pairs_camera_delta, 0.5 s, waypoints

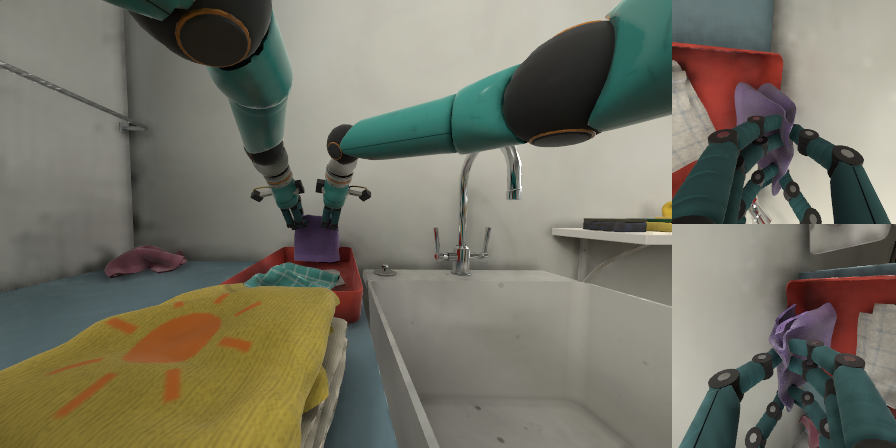R -19 -12 614, -16 60 78, -7 78 -62, 2, tips 0 -9 145, 12 12 144, -12 8 146. L -98 -10 617, 18 61 78, -6 -78 62, 3, tips 0 12 145, 12 -9 145, -12 -6 145. Base. Head -3 3. Camera 157, 0 -100 -5

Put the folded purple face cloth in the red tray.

R: position x=+0 y=+51 z=-64 rotation rx=-7.4 ry=-0.5 rz=+0.2 grip=-2 thumb thumb_x=+0 thumb_y=+28 thumb_z=-17 index index_x=+0 index_y=-15 index_z=-6 middle middle_x=+0 middle_y=-24 middle_z=-12 | L: position x=-2 y=+49 z=-62 rotation rx=-7.1 ry=+0.4 rz=+0.1 grip=-3 thumb thumb_x=+0 thumb_y=-28 thumb_z=-16 index index_x=+0 index_y=+19 index_z=-9 middle middle_x=+0 middle_y=+22 middle_z=-11 | base forward=+0 left=+0 turn_left=+0.0 | head pan=+0.1 tilt=+0.1
